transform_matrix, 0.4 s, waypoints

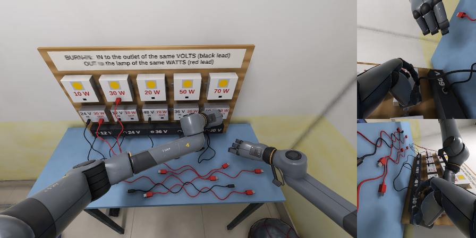R 541 -257 120, 71 5 -71, 13 97 20, 12, tips 17 26 107, 26 66 109, 6 44 75, -13 41 67. L 654 -137 178, 68 0 -73, -21 96 -19, 1, tips 17 -33 108, 25 -57 109, 6 -45 65, -13 -42 58. Base. Camera 131 2 725, 70 2 -72, 3 -100 0
right matrix: -0.697 0.132 0.705 0.541 0.234 0.971 0.049 -0.257 -0.678 0.199 -0.707 0.120; gripper: 0.012; thumb: 0.017 0.026 0.107; index: 0.026 0.066 0.109; middle: 0.006 0.044 0.075; ring: -0.013 0.041 0.067
left matrix: -0.698 -0.212 0.684 0.654 -0.288 0.958 0.003 -0.137 -0.656 -0.195 -0.729 0.178; gripper: 0.001; thumb: 0.017 -0.033 0.108; index: 0.025 -0.057 0.109; middle: 0.006 -0.045 0.065; ring: -0.013 -0.042 0.058
base: 0.000 0.000 0.000

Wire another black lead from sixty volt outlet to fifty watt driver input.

right matrix: -0.697 0.132 0.705 0.541 0.234 0.971 0.049 -0.256 -0.678 0.199 -0.708 0.120; thumb: 0.017 0.027 0.108
left matrix: -0.698 -0.212 0.684 0.656 -0.288 0.958 0.003 -0.136 -0.656 -0.195 -0.729 0.178; gripper: 0.000; thumb: 0.018 -0.041 0.104; index: 0.024 -0.048 0.103; middle: 0.006 -0.045 0.064; ring: -0.013 -0.043 0.056
